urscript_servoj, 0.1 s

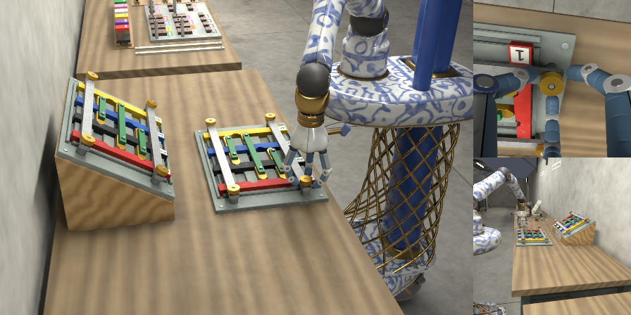R joints -49 51 11 78 -11 52 -4, 372 464 58, 0 0 -100, 39 92 0, 40, tips 0 -28 147, 24 14 146, -24 14 146. Torso joints 584. Base. Camera 741 1559 784, -15 -85 -51, -98 18 0
servoj([-0.8535, 0.8871, 0.2000, 1.3618, -0.1893, 0.9106, -0.0734])
rq_move(184)
set_thumb([0.000, -0.028, 0.147])
set_index([0.024, 0.014, 0.146])
set_middle([-0.024, 0.014, 0.146])
set_torso([0.584])
set_base([0.000, 0.000, 0.0000])

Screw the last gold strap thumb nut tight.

servoj([-0.7808, 0.9051, 0.3210, 1.3577, -0.3085, 0.9301, -0.5224])
rq_move(183)
set_index([0.025, 0.014, 0.146])
set_middle([-0.023, 0.014, 0.147])
set_base([0.000, 0.000, 0.0004])
